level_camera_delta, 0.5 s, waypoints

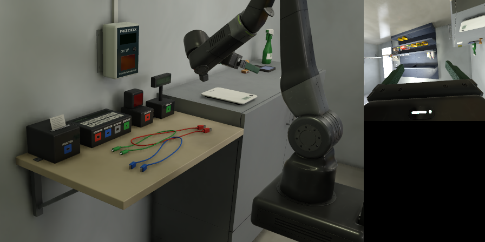R 233 307 1484, 78 37 51, -55 1 84, 110. Camera 616, 2 33 94, 100 -5 0

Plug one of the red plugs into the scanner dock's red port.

R482568528522525554500
